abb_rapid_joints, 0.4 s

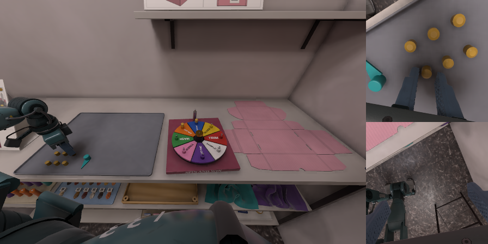R joints -6 108 18 113 -68 93 -152, 352 -398 1052, 0 0 -100, 0 -100 0, 110. L joints 95 106 -101 105 -93 84 -27, 284 557 885, 0 0 -100, 44 90 0, 24. Torso joints 360. Base. Head 16 40. Camera 111 23 1298, 74 21 -64, 27 -96 0
T_ROB_R: MoveAbsJ [-5.6,108.5,17.7,113.5,-68.5,93.0,-152.1], vmax, fine, tool0;
T_ROB_R: g_MoveTo 110.0;
T_ROB_L: MoveAbsJ [94.8,105.6,-101.4,104.5,-93.0,83.8,-27.0], vmax, fine, tool0;
T_ROB_L: g_MoveTo 23.9;
Set_torso [360.4];
Set_base [0.0,0.0,0.0];
Set_head [15.8,40.0];

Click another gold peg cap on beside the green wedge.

T_ROB_L: MoveAbsJ [93.5,105.2,-103.2,104.1,-93.3,80.5,-26.8], vmax, fine, tool0;
Set_base [-0.1,0.1,0.0];
